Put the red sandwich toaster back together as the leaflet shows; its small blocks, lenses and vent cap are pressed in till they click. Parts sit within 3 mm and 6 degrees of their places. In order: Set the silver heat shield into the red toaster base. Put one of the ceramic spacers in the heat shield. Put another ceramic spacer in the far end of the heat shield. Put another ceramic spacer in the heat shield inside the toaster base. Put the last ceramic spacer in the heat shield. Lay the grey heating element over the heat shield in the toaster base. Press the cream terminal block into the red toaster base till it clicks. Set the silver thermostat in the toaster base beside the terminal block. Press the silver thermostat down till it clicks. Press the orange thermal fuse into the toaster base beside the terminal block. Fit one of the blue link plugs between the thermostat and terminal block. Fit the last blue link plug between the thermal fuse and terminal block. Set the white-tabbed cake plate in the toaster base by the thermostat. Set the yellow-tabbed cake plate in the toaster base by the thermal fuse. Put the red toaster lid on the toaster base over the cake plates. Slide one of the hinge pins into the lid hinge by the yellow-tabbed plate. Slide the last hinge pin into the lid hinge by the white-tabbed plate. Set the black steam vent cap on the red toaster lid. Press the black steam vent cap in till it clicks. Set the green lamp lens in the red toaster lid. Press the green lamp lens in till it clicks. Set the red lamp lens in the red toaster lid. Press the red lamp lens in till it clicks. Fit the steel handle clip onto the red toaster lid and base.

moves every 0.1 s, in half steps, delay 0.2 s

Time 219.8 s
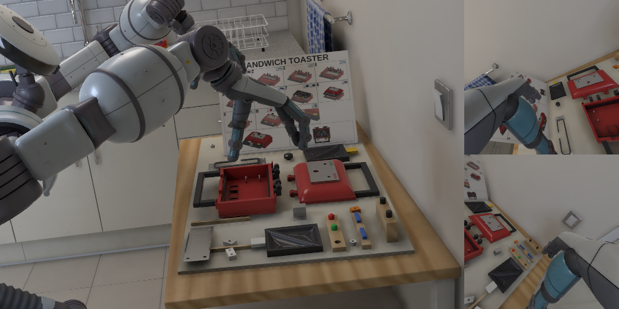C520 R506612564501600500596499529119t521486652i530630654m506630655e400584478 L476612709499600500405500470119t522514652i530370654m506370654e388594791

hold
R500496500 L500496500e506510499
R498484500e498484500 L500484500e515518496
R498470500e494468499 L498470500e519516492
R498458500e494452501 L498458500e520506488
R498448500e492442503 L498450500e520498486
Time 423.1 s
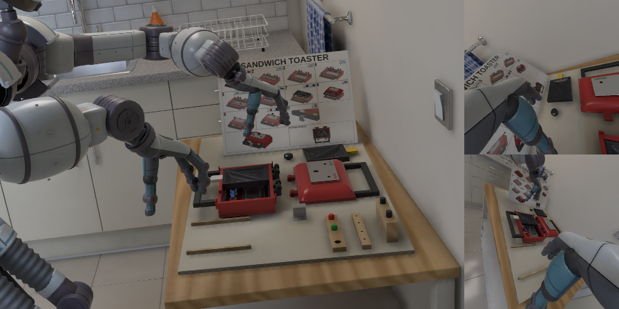C520 R452640573501600501574499567112t521492653i530624655m506625655e345580486 L508652712500600500418500443116t521510653i530374655m506374655e424596796

L561524494502462498500
L558524496502462498500e543514439
L556524500502462500500e541510439
L556524502502462500500e537512437
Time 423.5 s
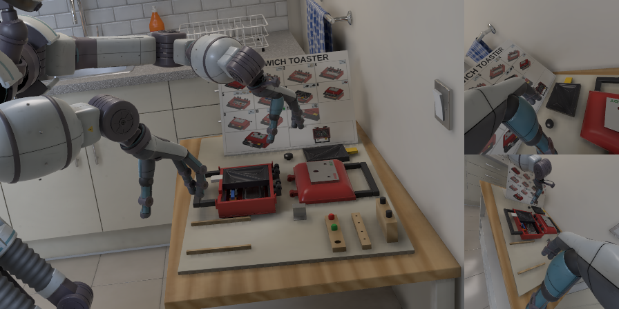C520 R451639570500600500576500565112t521492653i530624655m506625655e341578486 L521657710500600500437500422116t521510653i530374655m506374655e435600783

L558526502502464498500e535516434
L560526504500464498500e533514434
L560528508500462498500
L559524510502462498500
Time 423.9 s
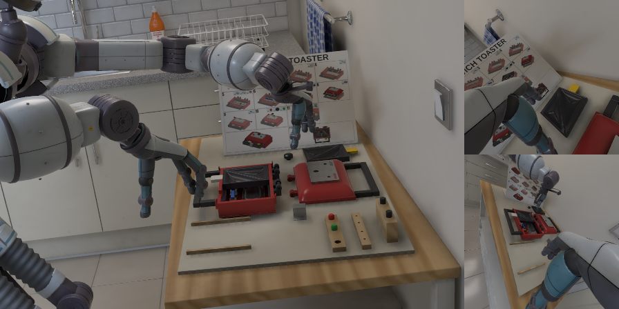C520 R451639570500600500576500565112t521492653i530624655m506625655e341578486 L534662710499600501461501408116t521510653i530374655m506374655e443603769

L557526510502464498500
L555526510502464498500
L547522510502470498500
L536516507500478498500
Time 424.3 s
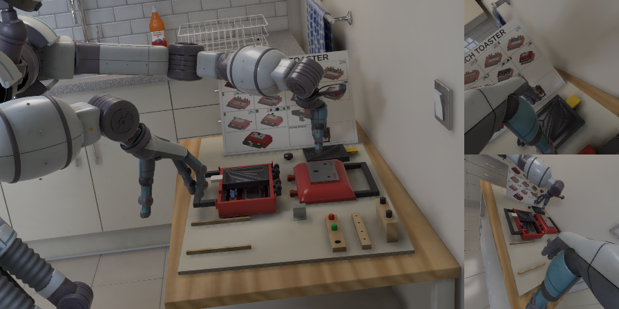C520 R451639570500600500576500565112t521492653i530624655m506625655e341578486 L546668713499600501489501401116t521510653i530374655m506374655e450606754

L520508503500488498500
L508504503
hold
hold
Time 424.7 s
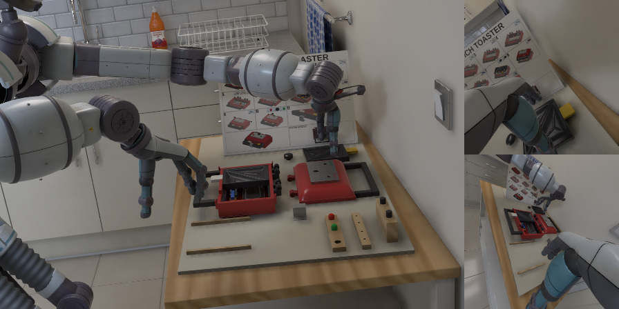C520 R451639570500600500576500565112t521492653i530624655m506625655e341578486 L552671714499600501503501400116t521510653i530374655m506374655e454607741

hold
L500508498
L500516500500498500500
L500520500
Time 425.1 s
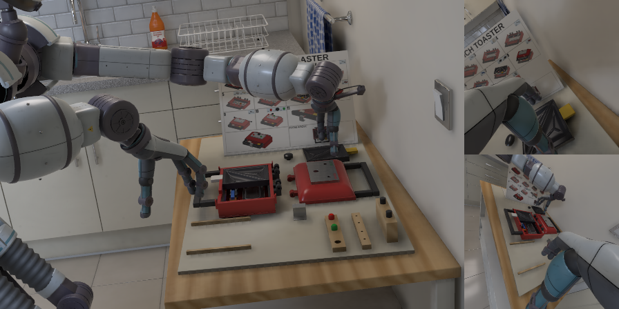C520 R451639570500600500576500565112t521492653i530624655m506625655e341578486 L553671714499600501503501400116t521510653i530374655m506374655e454607741

L502520500e500502496
L502520500
L500518500
hold
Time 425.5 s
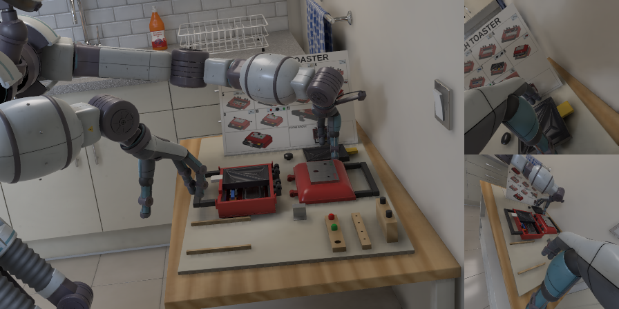C520 R451639570500600500576500565112t521492653i530624655m506625655e341578486 L553675714499600501504501400116t521510653i530374655m506374655e454608740

L500504500
hold
hold
Lt500499500i500501500m500501500
L500502500t500495500i500504500m500504500
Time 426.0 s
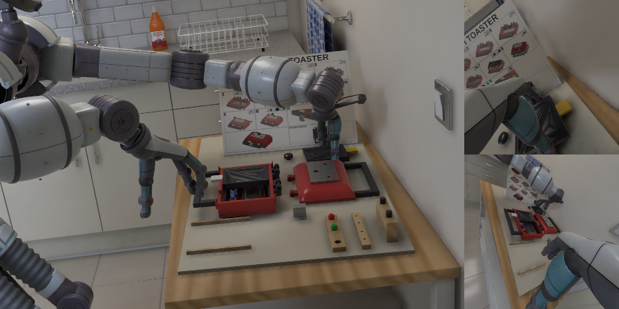C520 R451639570500600500576500565112t521492653i530624655m506625655e341578486 L553677714499600501504501400116t521510653i530374655m506374655e454609739

Li500504500
Li500504500m500504500
Lt500502501i500504500m500504500
Li500499500m500504500
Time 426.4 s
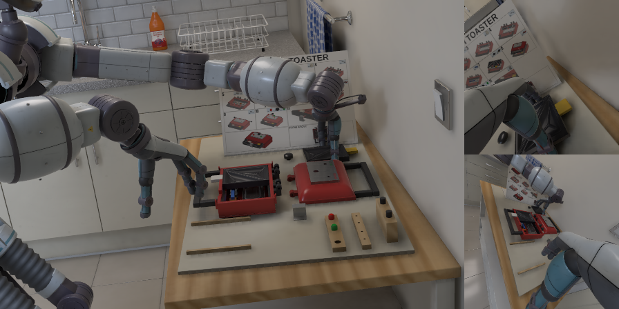C520 R451639570500600500576500565112t521492653i530624655m506625655e341578486 L553677714499600501504501400109t521507653i530378655m506377655e454609739

Lt500495502i500503501m500501500
Lt500476504i499514502m500505500
Lt501462504i499525502m500512500
Lt501459502i499528501m500515500
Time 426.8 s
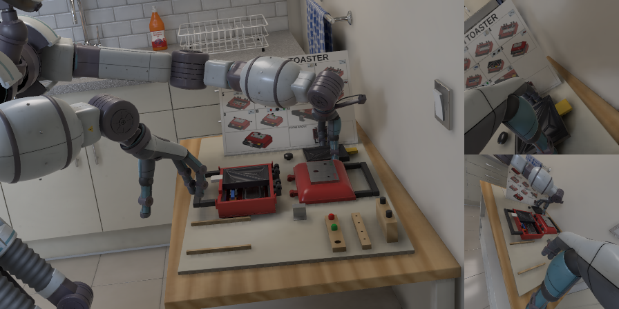C520 R451639570500600500576500565112t521492653i530624655m506625655e341578486 L553677714499600501504501400107t521507654i530379655m506379655e454609739

L500498500i500529501m500516500
L500496500
L500492500t502460501
L500490500
L500486500
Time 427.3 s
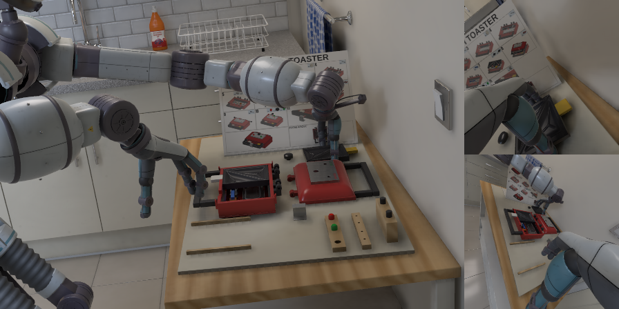C520 R451639570500600500576500565112t521492653i530624655m506625655e341578486 L553677714499600501504501400102t521504655i530381655m506380655e454609739

L500486500
L500488500
hold
hold
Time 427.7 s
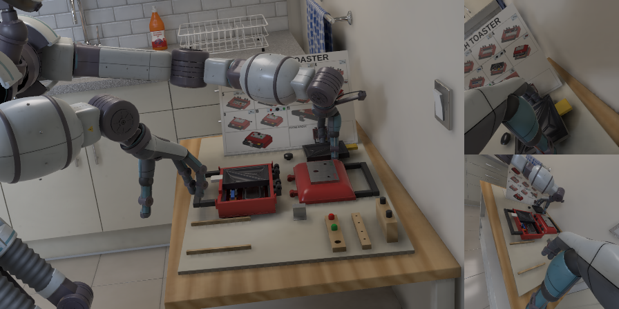C520 R451639570500600500576500565112t521492653i530624655m506625655e341578486 L553674714499600501504501400102t521504654i530381655m506381655e454608740

hold
L500486500
L498472498
L494468494500504500500
L489474489502508500500
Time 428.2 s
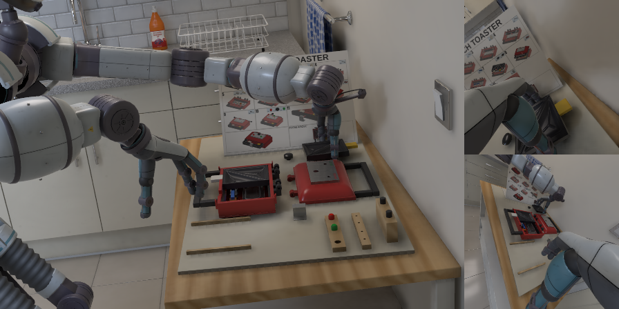C520 R451639570500600500576500565112t521492653i530624655m506625655e341578486 L553672714499600501504501400102t521504654i530381655m506381655e454608740

L485482485500518500500
L481490483500528500500e489492543
L476494478500534500500
L472492474498538500500
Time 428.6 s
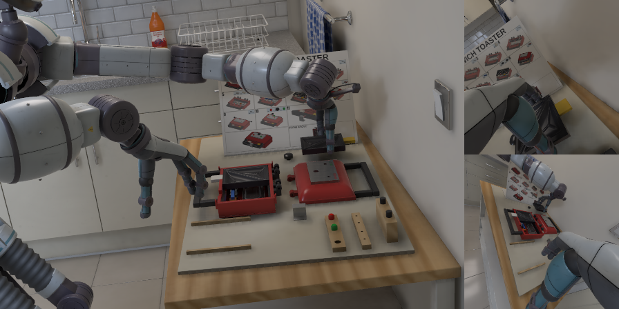C520 R451639570500600500576500565112t521492653i530624655m506625655e341578486 L550668711500600502494502400102t521504654i530381655m506381655e453606744

L470494470498538500500
L470494470498538500500
L472494470498538500500e485492541
L472496470498538500500e485490539
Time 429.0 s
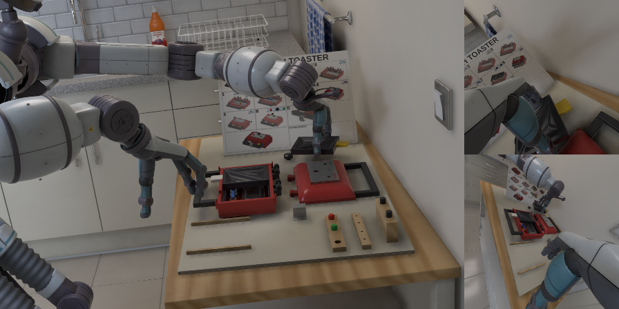C520 R451639570500600500576500565112t521492653i530624655m506625655e341578486 L545666705501600501466502406102t521504654i530381655m506381655e450605754

L470494470498538500500
L470496472498538502500
L470494472500538502500
L472494470498538500500
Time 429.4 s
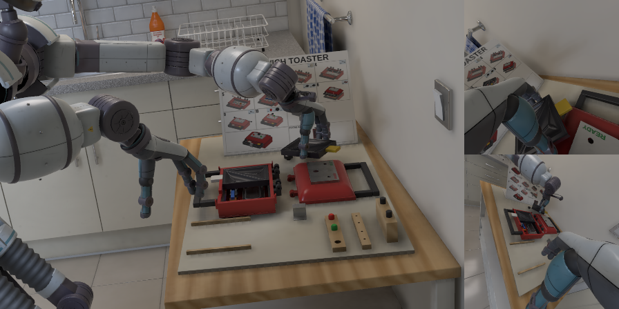C520 R451639570500600500576500565112t521492653i530624655m506625655e341578486 L538666698502600500441501419102t521504654i530381655m506381655e447604763

L472494470498538500500e486490531
L470496472498538500500e486488531
L470494470498538500500
L470496470498538500500
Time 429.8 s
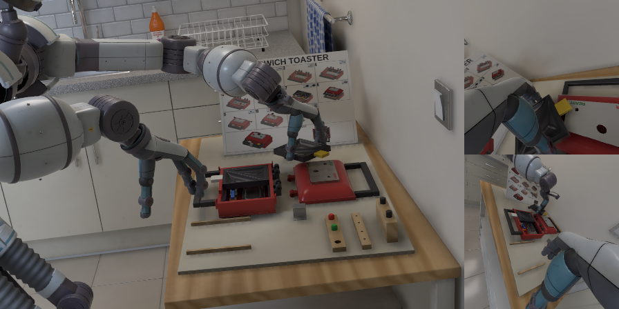C520 R451639570500600500576500565112t521492653i530624655m506625655e341578486 L532665692501600500420501440102t521504654i530381655m506381655e443603769

L472494470498538500500
L472496472498538500500
L470496472498538500500t501461502i499528501e486492525
L470496472498538500500e486490523
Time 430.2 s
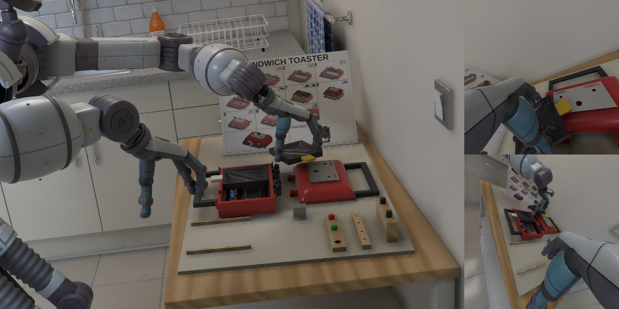C520 R451639570500600500576500565112t521492653i530624655m506625655e341578486 L526663685502600499406501465102t521504654i530381655m506381655e440602775

L472492470498538500500e489492519
L468494468498538502500e489494517
L468498470498538502500e489496517
L470496470498538500500e491494513
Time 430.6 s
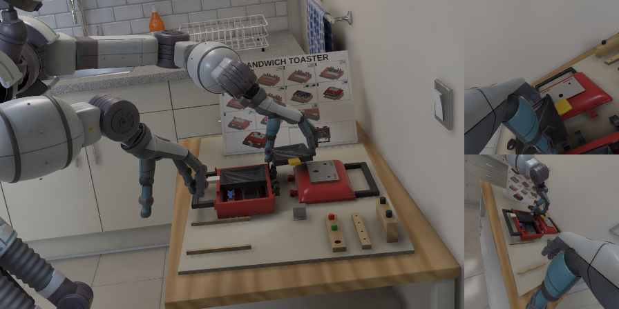C520 R451639570500600500576500565112t521492653i530624655m506625655e341578486 L520662679502600498400501493102t521504655i530381655m505381655e437600780

L472496472500538500500
L474494472498538502500
L474494472498536502500
L472494470498536502500
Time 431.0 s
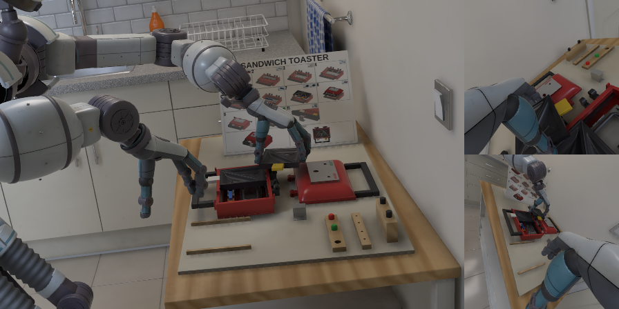C520 R451639570500600500576500565112t521492653i530624655m506625655e341578486 L513662672500600497402501522102t521504655i530381655m505381655e435599783

L472494470498538502500e500488504
L472494470500538502500
L472494470500538502500
L472494470498538502500
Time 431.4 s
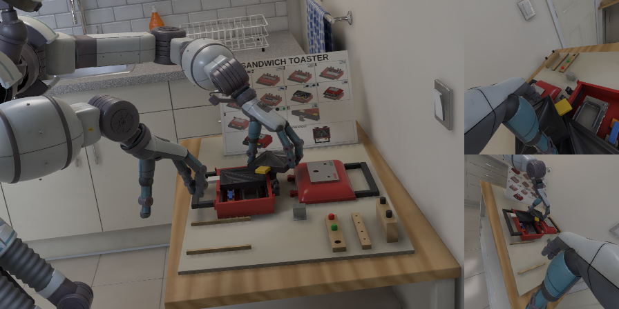C520 R451639570500600500576500565112t521492653i530624655m506625655e341578486 L507661666498600497412500548102t521504655i530381655m506381655e435598784

L472494470498538502500
L472492470498538502500e507490492
L472492470498538502500e509490489
L474494470500538500500t500462502e511494487
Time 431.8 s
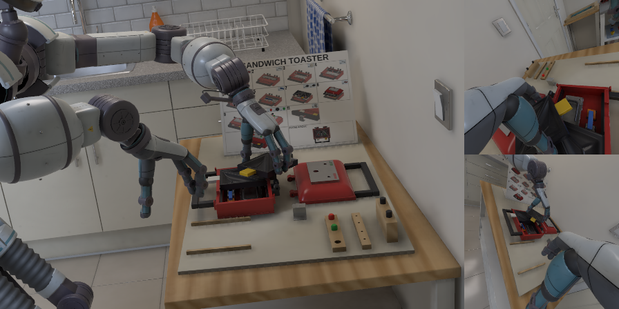C520 R451639570500600500576500565112t521492653i530624655m506625655e341578486 L501660659497600497430500571102t521504655i530381655m506381655e436597784

R500500500 L472498470500538502500e511502485
L472496470500538502500e513502481
L472494470498538502500e514502479
L472496470500538502500
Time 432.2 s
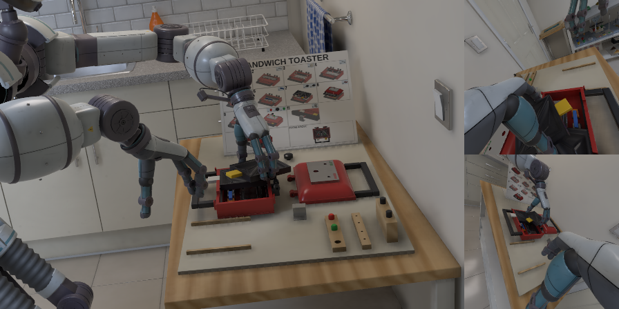C520 R451639570500600500576500565112t521492653i530624655m506625655e341578486 L495659653495600498453500588102t521504654i530381655m506381655e438596781

L472494470500536502500
L470494468500536502500
L476498472500536502500
L480502476498534502500
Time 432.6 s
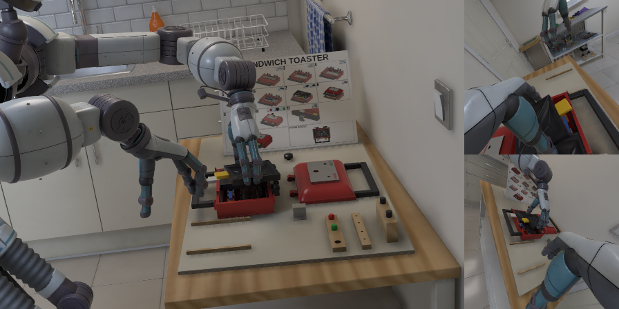C520 R451639570500600500576500565112t521492653i530624655m506625655e341578486 L488658646494600499480500598102t521504654i530382655m506381655e441597775

L485512483498522500500
L489522489500510500500e505508488
L494516496
L498504500
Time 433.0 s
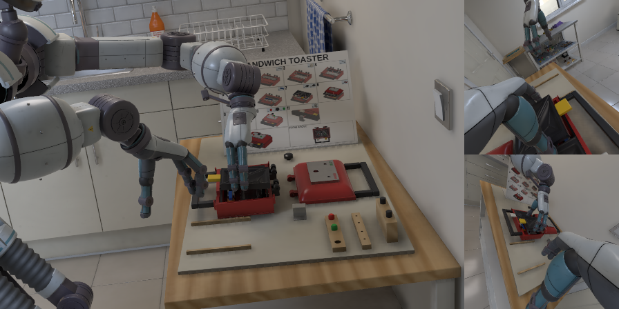C520 R451639570500600500576500565112t521492653i530624655m506625655e341578486 L484660641494600499500501600102t521504654i530382655m506381655e444600770

L500500500500500500500
hold
L500498500
hold
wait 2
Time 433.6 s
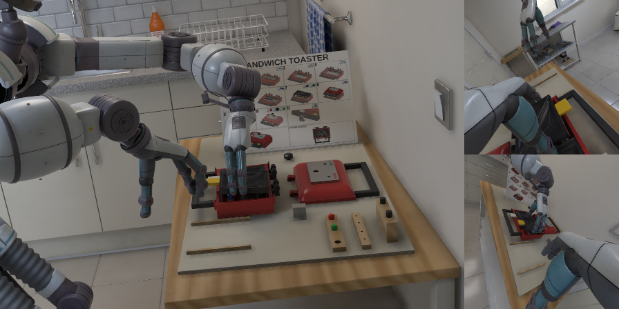C520 R451639570500600500576500565112t521492653i530624655m506625655e341578486 L484661641493600499501501600102t521504654i530382655m506381655e444601769

L494508498500498500500
L488516495500496498500
L490512497
L498502500498498500500
L500498500
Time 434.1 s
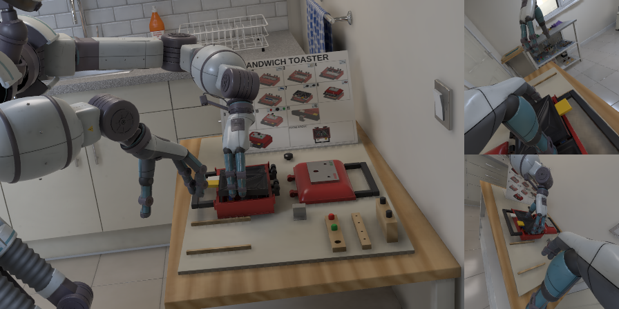C520 R451639570500600500576500565112t521492653i530624655m506625655e341578486 L483663640493600499500501600102t521504654i530382655m506381655e444602769

L500500500500500500500
hold
hold
hold
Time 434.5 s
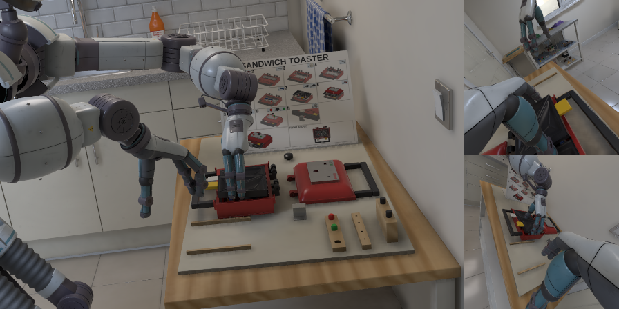C520 R451639570500600500576500565112t521492653i530624655m506625655e341578486 L482663640494600499499501600102t521504654i530382655m506381655e443602770

hold
L500502500
L500504500
L500506500
L502506500
L502506500
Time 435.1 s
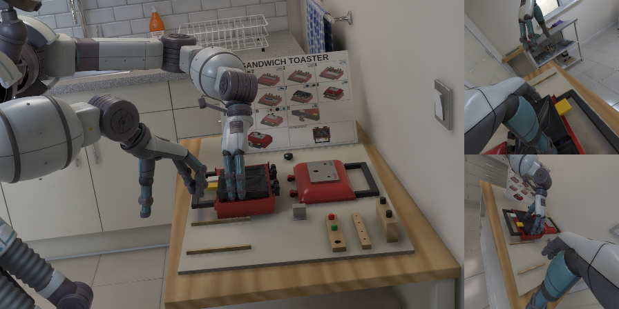C520 R451639570500600500576500565112t521492653i530624655m506625655e341578486 L482664640494600499499501600102t521504654i530382655m506381655e443602770

L502506500
L502508500
L502508500502498500500
L500498500500500500500
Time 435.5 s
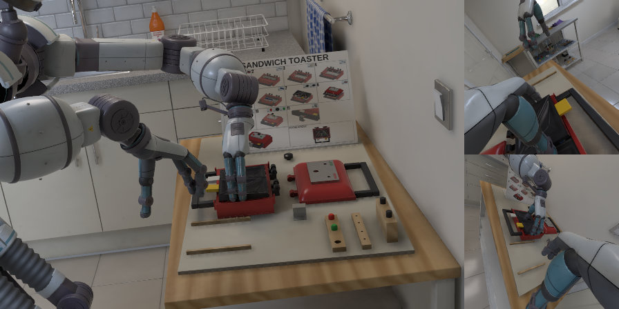C520 R451639570500600500576500565112t521492653i530624655m506625655e341578486 L483665640494600499499501600102t521504654i530382655m506381655e443603769

L500498500502500500500t501463502
hold
hold
hold
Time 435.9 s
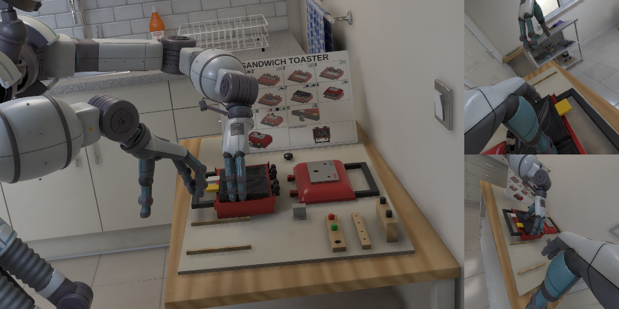C520 R451639570500600500576500565112t521492653i530624655m506625655e341578486 L483665640494600498499501600102t521504654i530382655m506381655e443603770

hold
Lt501474502i500520501m500510500
L502500500t500493501i500506501m500503500
Lt500501500i500499500m500499500
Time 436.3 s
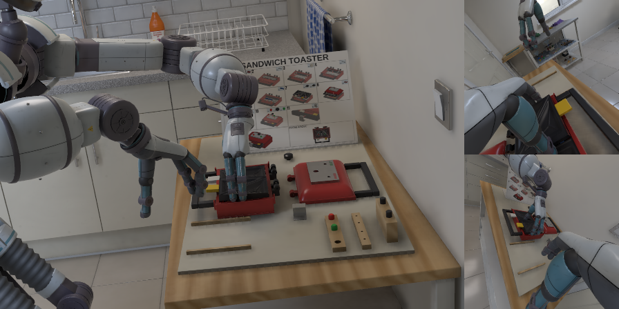C520 R451639570500600500576500565112t521492653i530624655m506625655e341578486 L483665640494600499498501600102t521504654i530382655m506381655e443603769

hold
Li500499500m500499500
Lt500499500i500499500m500498500
Lt500502499i500496500m500495500
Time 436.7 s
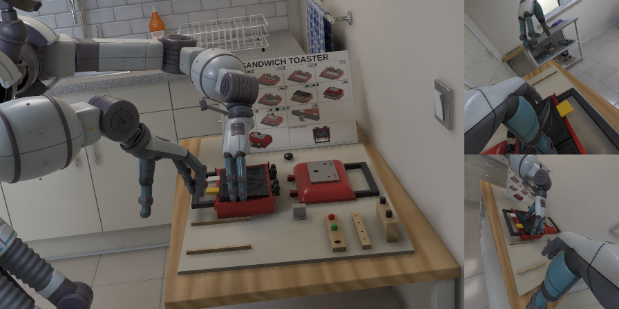C520 R451639570500600500576500565112t521492653i530624655m506625655e341578486 L483665640494600499498501600105t521506654i530381655m506380655e443603769

Li500496500m500495500
Li500496500
Lt501502500
Lm500499500
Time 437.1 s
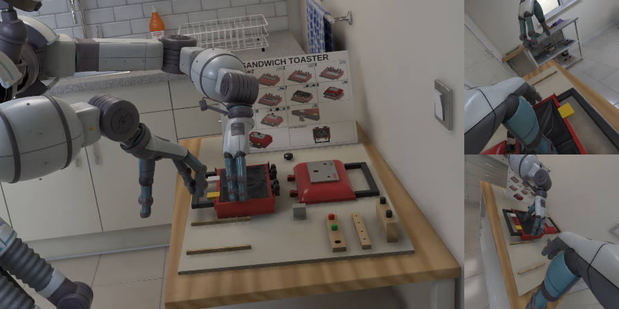C520 R451639570500600500576500565112t521492653i530624655m506625655e341578486 L483665640494600499498501600111t521507653i530376655m506376655e443603769

hold
hold
Lt500501500
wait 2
Ri500501499m500500499
Rt500494498i500508496m500503498
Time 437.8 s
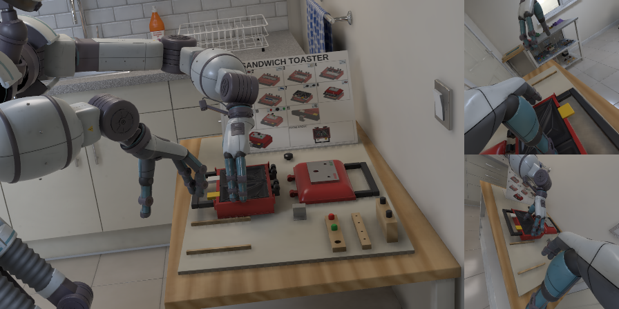C520 R451639570500600500576500565112t521492653i530624655m506625655e341578486 L483665640494600499498501600115t522510653i530375655m506375655e443603769

Rt500482493i500520489m500514493
Rt499472485i500529481m500520489
Rt500472481i500527480m500528481
Rt499481485m500519486
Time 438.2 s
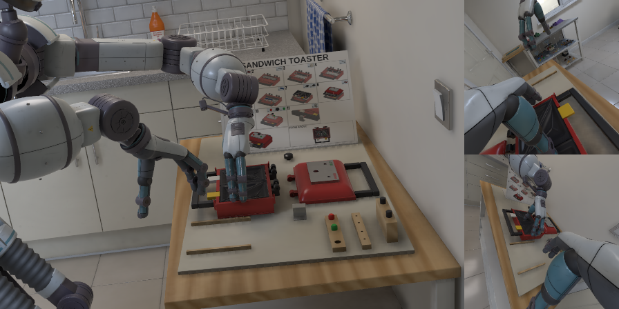C520 R451639570500600500576500565119t521481650i530637648m506633651e341578486 L483665640494600499498501600115t522510653i530375655m506375655e443603769

Rt501491490i500508493m500515489
Rm500507495
hold
R500496500t500502500i500497502m500498502 L498496502
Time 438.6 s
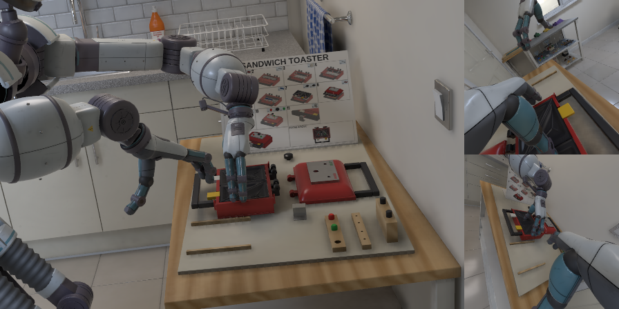C520 R451639570500600500576500565119t521456632i530659631m505658633e341578486 L483665640494600499498501600115t522510653i530375655m506375655e443603769

R504484504500498500500t500506504i500494506m500493507 L498476506
R509474509500494500500t500508508i500491508m500490509 L495458518500496500500
R519484517500484500500t500510510i500490510m500489510 L484458547500488500500
R528498526500474500500t500511509i500489509 L474470578502480498500e454470581
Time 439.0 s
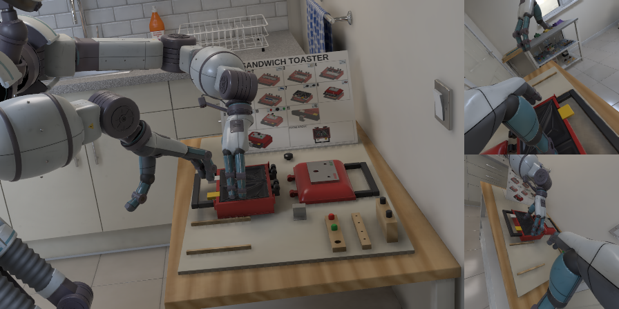C520 R452637571500600500575500566119t522459633i530656634m505655637e342578486 L483662641494600499498501600115t522510653i530375655m506375655e443602770

R538508535500466498500t500509506i500495504m500495504 L471478596502476498500e439468596
R541510539500464498500i500495503m500496502 L468478600500474500500e429474597
R543512539500464500500t500499500i500497501 L466480602500474500500e421478594
R543512537500464500500t500506502i500489504m500494501 L466478602502474500500e417478588
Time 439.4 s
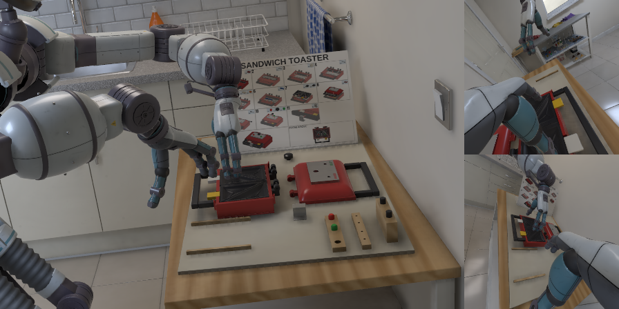C520 R458637577501600501560499580119t522472644i530645644m506646645e352582487 L477655658496600499483500599115t522510653i530375655m506374655e434596785

R543512537500462498500t500495496i500499501m500499501 L468478602502476500500e414478582
R543514539500462498500t500498498 L468480602502476500500e408480577
R543512539500464500500t500502501i500504499 L466480602502474498500e400480575
R543512539500464500500t500518507i500492503m500495501 L466480600502474498500e399478567
